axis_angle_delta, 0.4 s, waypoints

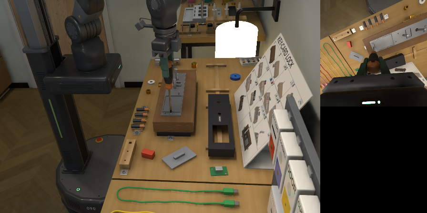R 461 -360 239, 0 0 -100, 29 96 0, 31. Camera 584 -1263 721, -14 81 -56, 99 12 -8

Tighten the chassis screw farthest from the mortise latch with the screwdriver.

position: 0.0 0.0 -0.1; rotation: -0.15 0.02 -0.99 2.8; gripper: 2.2
